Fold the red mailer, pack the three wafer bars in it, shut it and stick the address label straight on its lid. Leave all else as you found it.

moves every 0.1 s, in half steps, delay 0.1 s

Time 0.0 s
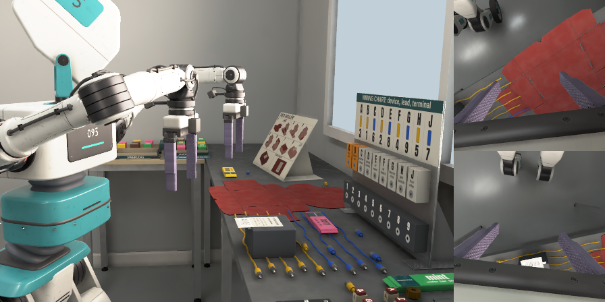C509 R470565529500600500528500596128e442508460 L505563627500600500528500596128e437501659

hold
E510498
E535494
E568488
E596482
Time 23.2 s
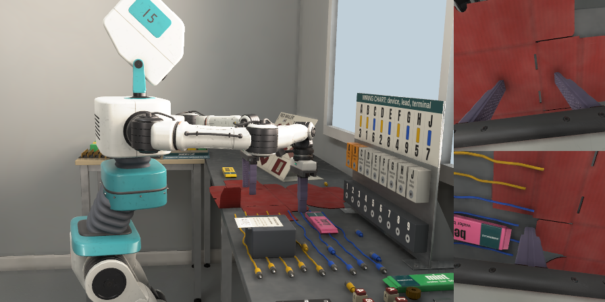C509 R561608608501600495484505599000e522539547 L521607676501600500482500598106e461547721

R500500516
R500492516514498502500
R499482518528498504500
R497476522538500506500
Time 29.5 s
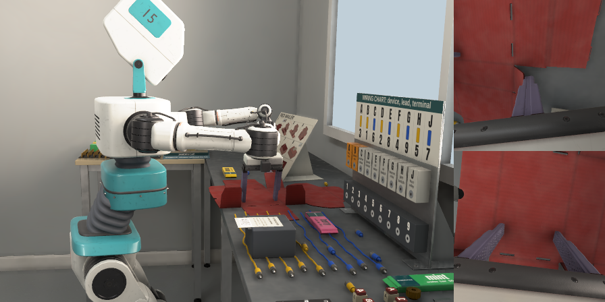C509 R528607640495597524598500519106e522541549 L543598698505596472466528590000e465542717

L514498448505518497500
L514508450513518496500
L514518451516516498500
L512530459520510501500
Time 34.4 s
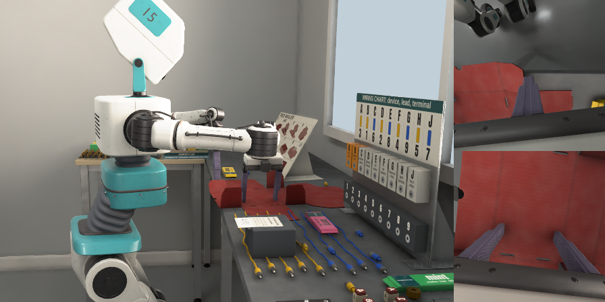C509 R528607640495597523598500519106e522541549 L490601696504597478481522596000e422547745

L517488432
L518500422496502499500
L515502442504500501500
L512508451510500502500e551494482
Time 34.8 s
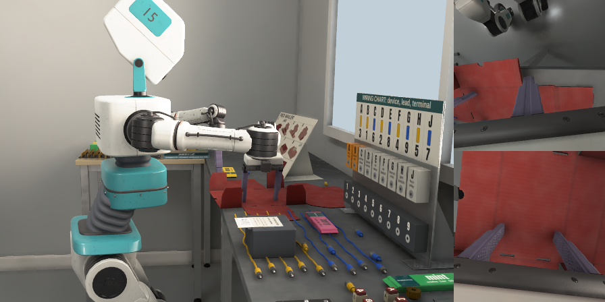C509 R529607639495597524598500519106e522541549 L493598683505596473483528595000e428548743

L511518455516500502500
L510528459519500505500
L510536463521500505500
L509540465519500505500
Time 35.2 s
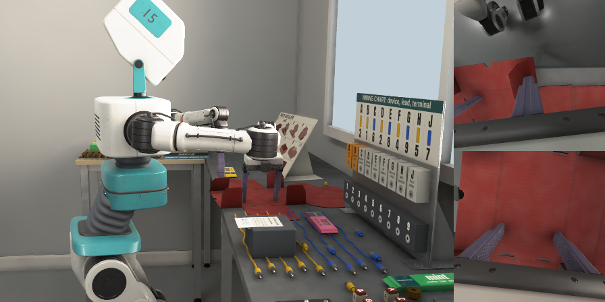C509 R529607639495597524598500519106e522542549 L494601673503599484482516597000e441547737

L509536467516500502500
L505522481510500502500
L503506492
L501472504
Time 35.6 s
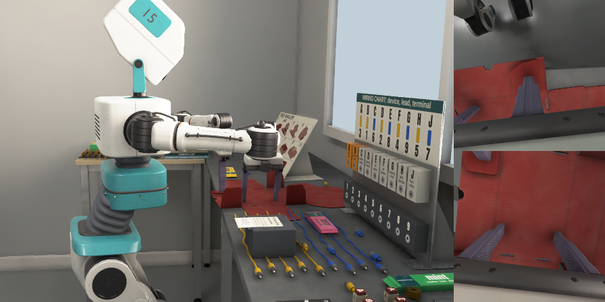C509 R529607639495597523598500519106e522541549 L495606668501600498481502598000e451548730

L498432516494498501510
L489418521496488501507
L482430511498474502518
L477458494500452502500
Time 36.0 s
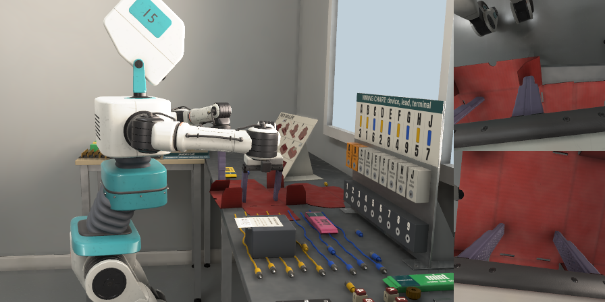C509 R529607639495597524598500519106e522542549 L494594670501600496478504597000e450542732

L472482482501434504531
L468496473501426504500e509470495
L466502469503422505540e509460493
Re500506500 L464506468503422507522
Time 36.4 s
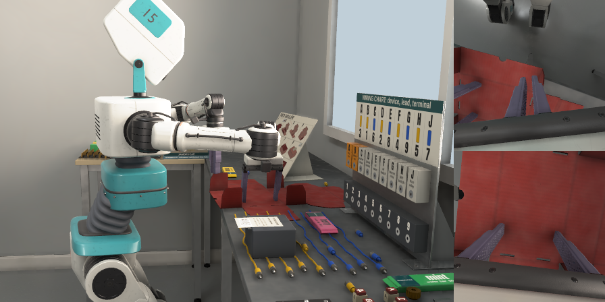C509 R529607639495597523598500519106e522541549 L487588667501600497438503578023e450537732

L466512469501422506517
L465522466501422504500
L463536464501422504514
L463554466501422504500
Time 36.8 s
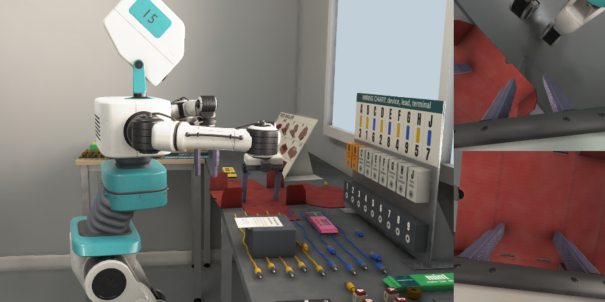C509 R529607639495597523598500519106e522540549 L479590659499600500405499530058e454534729

L466562469499428504500
L481542481500456502500
hold
hold
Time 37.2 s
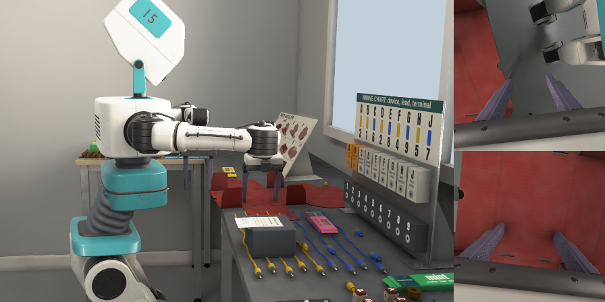C509 R529607639495597523598500519106e522540549 L472601653497600500402497483072e457538726

hold
L506516499500498500500
L510532498
L512538498
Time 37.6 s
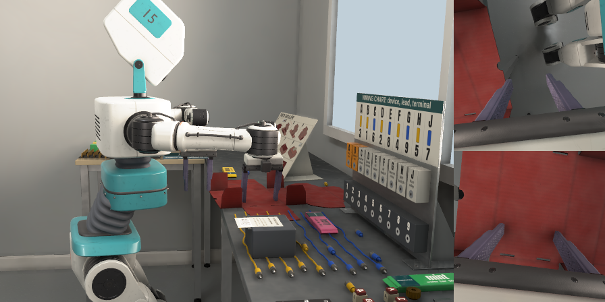C509 R529607639495597524598500519106e522540549 L472602652497600500402497481072e457539726

L512534498
L514522500
L517508505
L519502505
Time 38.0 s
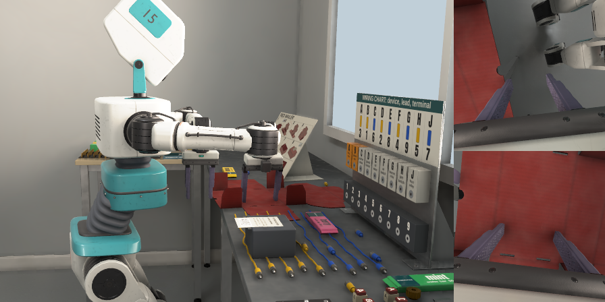C509 R529607639495597523598500519106e522540549 L474609652497600500402497481072e458543725

L521500505498498500500
L521496505
L520490503
L518482503502500490500
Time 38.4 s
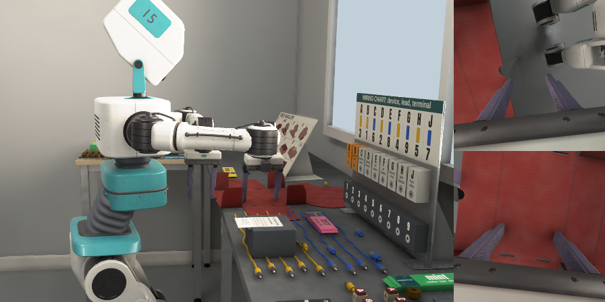C509 R529607639496597524598500518106e522540549 L476608652495600499402495481070e458543725

L520476503503500480500
L526468504504500476500
L532462505504500474500
L540460506504498476500
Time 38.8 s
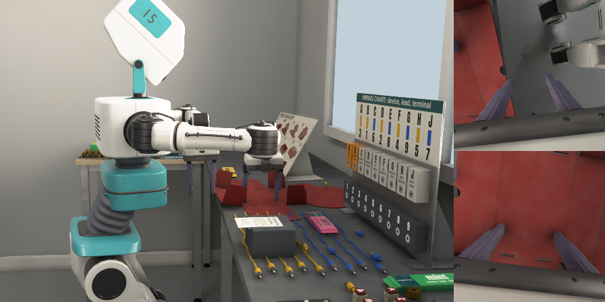C509 R529607640496597524598500518106e522540549 L477604653504600501402504481070e458539725

L542462506503498482500
L524458504501500496500
L510456502496500510500
L538474506497500510500e503484494
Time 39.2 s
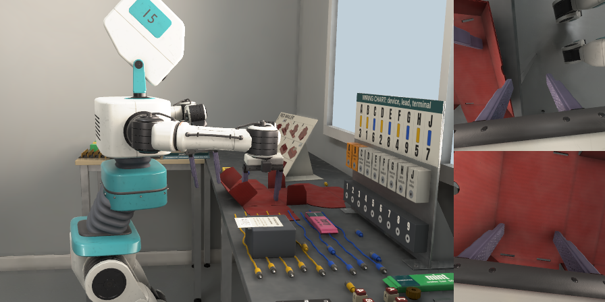C509 R529607640496597524598500518106e522540549 L482595654514599503403514481072e458534725

L569502513499500506500e507498493
L561524513e507512493
L531534507e502520500
L512526502e500514502
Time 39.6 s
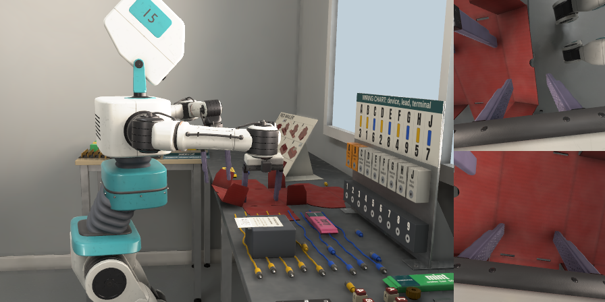C509 R529607640496597524598500518106e522540549 L492594655508600502402508481072e459533724

Le500504500
hold
hold
hold
hold
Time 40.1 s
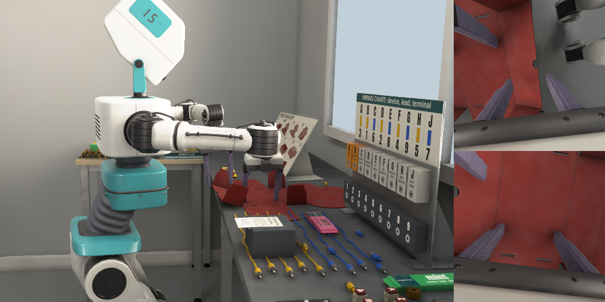C509 R529607640496597524598500518106e522540549 L493597656509600502402509481072e459535724

L513530506500502502500
L525554510500504500500
L529534511499502496500
L529496509498502490500
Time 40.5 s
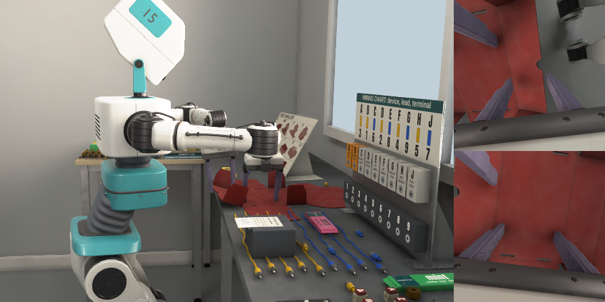C509 R529607640496597524598500518106e522540549 L496603657509600502402509482072e459538724

L525472506493502481500
L527462506488502474500
L531464507483502481500
L533470507477504492500
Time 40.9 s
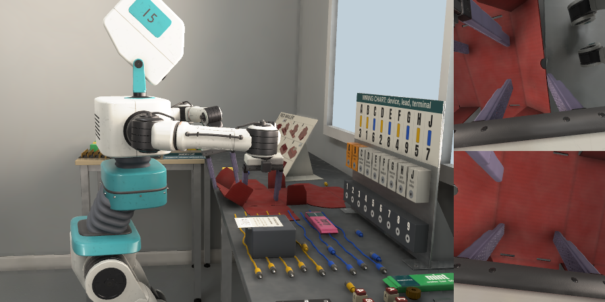C509 R529607640496597524598500518106e522540549 L500597657522597495404521483073e455537728

L533480509473504504500
L531488509472504514460
L525496506472504522460
L519502505476502525460
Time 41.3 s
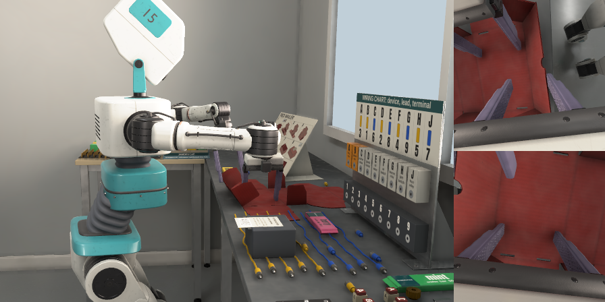C509 R529607640496597524598500518106e522540549 L505593658515595474402511482073e448540733

L514504504488500514500
L510504504495500503500
L506504503500500500460
R496530499 L506504503500500500466
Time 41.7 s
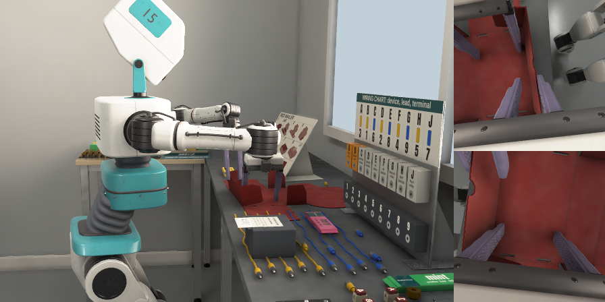C509 R529607640496597524598500518106e522540549 L506593658506594466402500483024e449542733

R498506500
R506480499498500500497
R527466498494500497500 L504504503500500498500
R549466497490502496493
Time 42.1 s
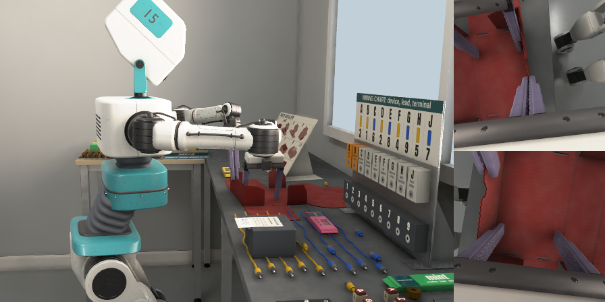C509 R530604639496597522598500518106e522539550 L507593659506594466402500482003e449542732

R563480500486500496500
R569490499483500493496
R569496499481500493500
R571496497483500493497
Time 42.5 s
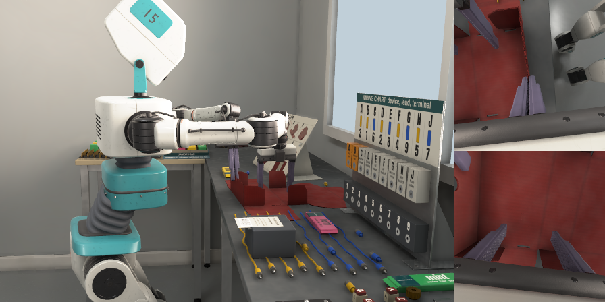C509 R544600639499599511598499518095e523535558 L507593659506594466402500483003e449542733

R568496490483500493500
R562496481485502494500
R545500460
R525504445496500497500
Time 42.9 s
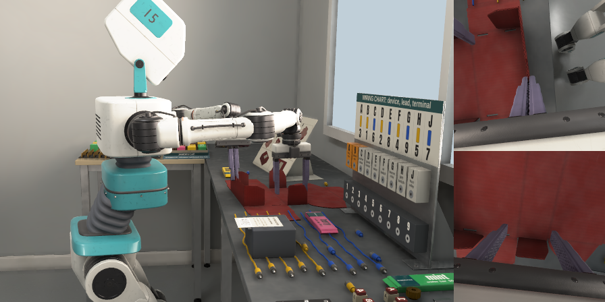C509 R557599636503600499598497518092e522532569 L507593659506594466402501483003e449542733

R510504461
hold
R500500500
hold
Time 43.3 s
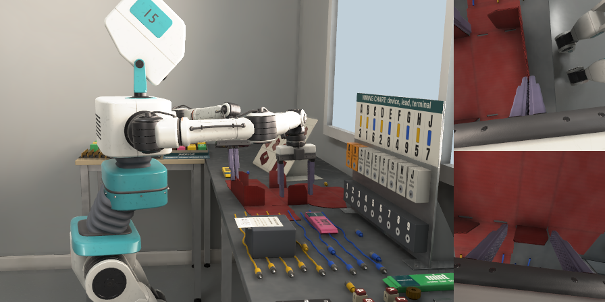C509 R560599630504600499598496518092e522532564 L507593659507594466402501483003e449542733

R498502500 L500506500
R490502498500502500500 L500516500
R483502495 L500528500
R479502493500504500500 L500530502
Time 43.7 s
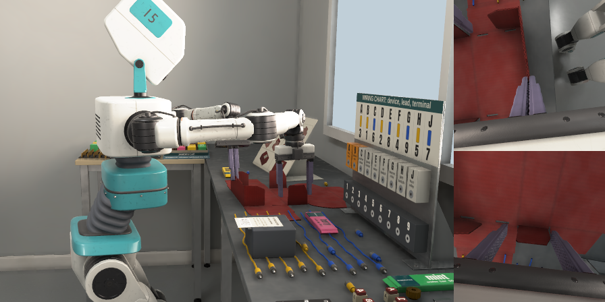C509 R558599629504600499598496517093e522532563 L507593659507594466402501483003e449542733

R477502492500504502500
R481500495
R484496500
R482492499499500506500
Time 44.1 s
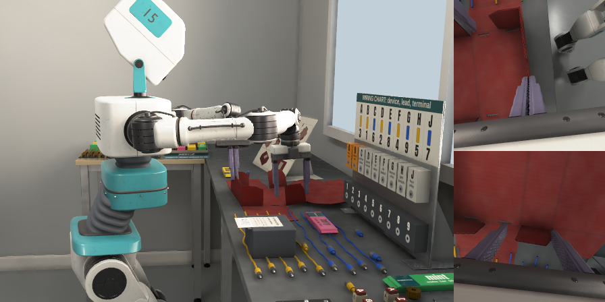C509 R555598628506600499599494515094e523531559 L507593659506594465401501484003e449542733

R478488499
R476484498499498508500
R474482500
R468482499499500508500
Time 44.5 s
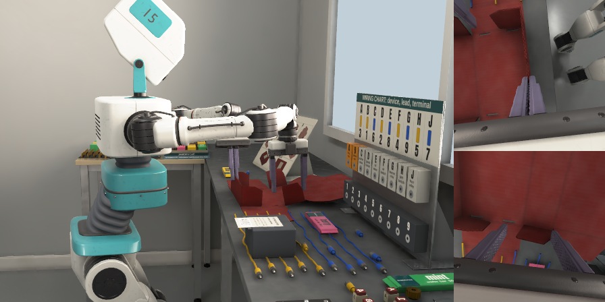C509 R552594627505600499599495515094e523530558 L507593659506594465401501485003e449542733

R464484496
R462486496499500508500
R458490496498500510500
R454494495
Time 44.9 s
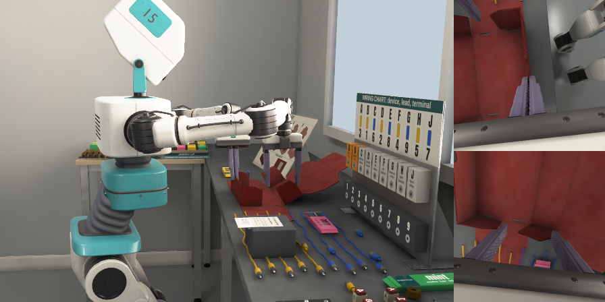C509 R546589626504600499599497515094e522527556 L507593659506594465401501485003e449542733

R454498495498500512500
R456502495498500512500
R458508494496500512500 L502530500
R460512494496498512500
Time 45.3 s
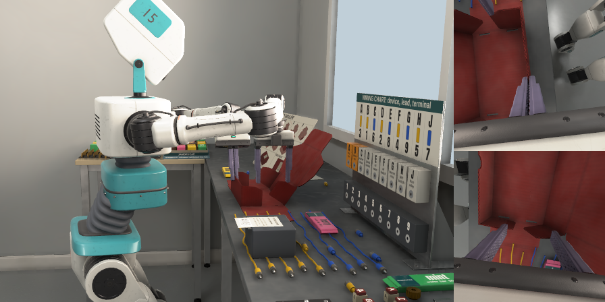C509 R538587625500600499599500515093e522526553 L507593659506594465401501485003e449543733

R462516494498500510482
R468518495
R476520496 L502528500
R488518498499500504500 L502516500
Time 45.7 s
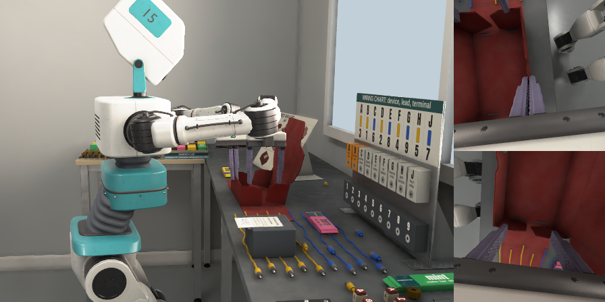C509 R530588624498600498599503515092e522527552 L507593659506594465401501485003e449543733

R500518500500500502500 L502506500502494502522
R506514501500500498500 L502504500
R508514501500500498500 L504502501
R504514499500500500500 L504502503502494500500
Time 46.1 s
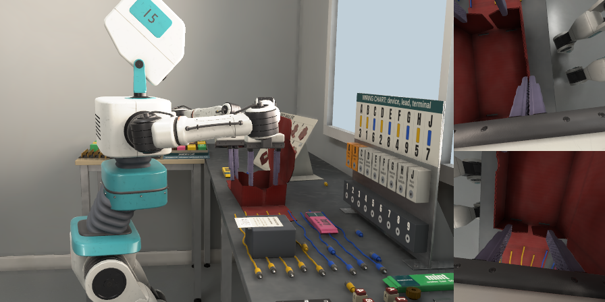C509 R530589624500600498599500515074e522527551 L507593659505594465401500484013e449543733

L503494505502498500500
L502460525502504498500
L503428549504512499492
L509444570509534497500
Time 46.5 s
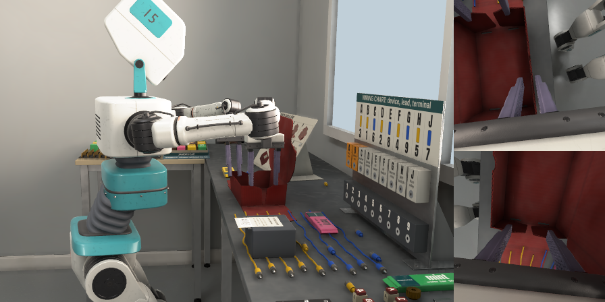C509 R530589624500600499599500515075e522527551 L507587663506594467401501485025e448541733

R502516500500500502497 L518478582515556494485
R502520500506500503500 L523498589517564493500e509482493
R502524500514500504496 L524502591519566493496
R502526498517500507500 L526502593519566493500
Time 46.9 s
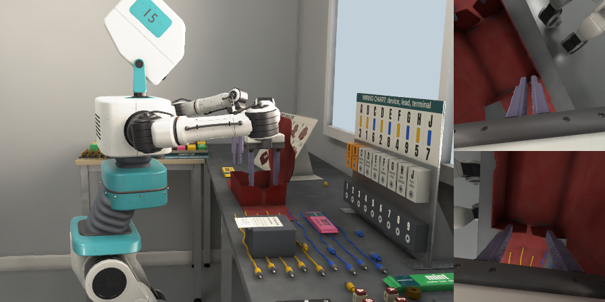C509 R530589624500600502599499515070e522528549 L510582681499597476403505526004e448535733

R502530498517500507500 L528504593519566493495
R502536498517500505500 L525518599517562493500
R502538498516500504500 L521534602517558493500
R503538496509500505500 L516554608515550494500
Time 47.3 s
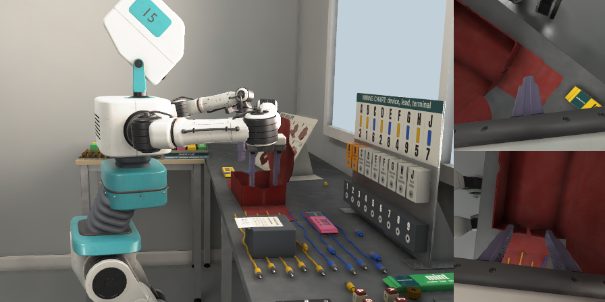C509 R530589624499599517599499515068e521531540 L515584702496599491427503568000e449533733

L514568609513544496500
L512574609513542496500
L511568601511540496500
L508544564507526497500
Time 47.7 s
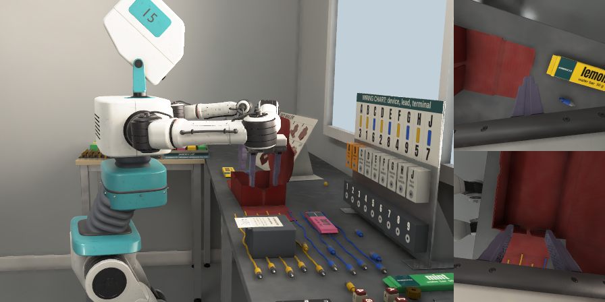C509 R530589624498598521599499515068e520532537 L516598725498600501453498588000e445538736

hold
L504504501
hold
hold
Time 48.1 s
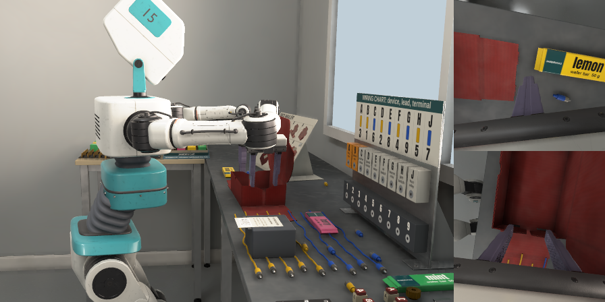C509 R530589624498598521599499515068e520532537 L517601731500600503460497592000e443539737

R503540496
hold
L504502499
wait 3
L503520494
L502534490500502500500
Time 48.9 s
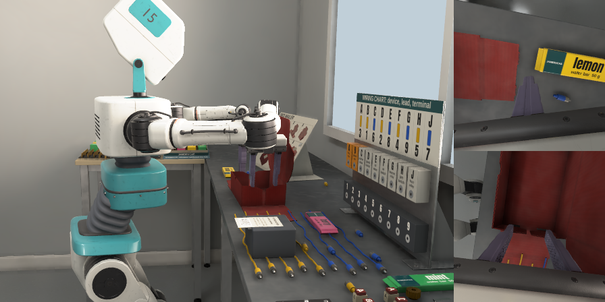C509 R530589624498598521599499515068e520532537 L517601730500600503460497592000e443539737

L502540488502504500500
L502536488
L502524484
L505510483
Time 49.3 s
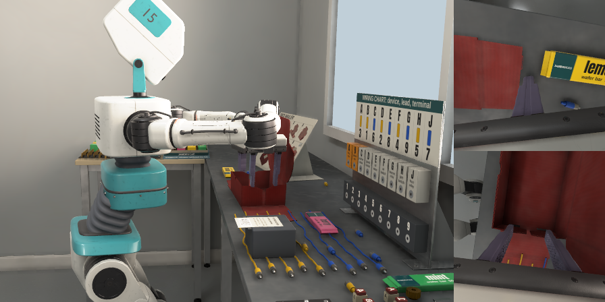C509 R530589624498598521599499515068e520532537 L516608728500600504461496592000e443542737

L505510479498502502500
L505508479
L504504484
L506498487494500501500
